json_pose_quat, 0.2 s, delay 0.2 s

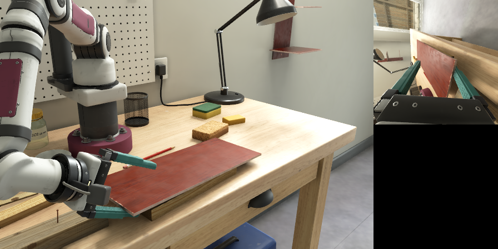R -92 -338 64, 87 8 -49, -48 -5 -87, 80. Camera -373 -789 381, 62 71 -34, 76 -66 0
{"arm": {"position": [-0.092, -0.338, 0.064], "rotation": [0.375, -0.638, 0.580, -0.341], "gripper": 0.080}}

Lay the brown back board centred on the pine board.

{"arm": {"position": [-0.121, -0.341, 0.062], "rotation": [0.276, -0.688, 0.623, -0.250]}}
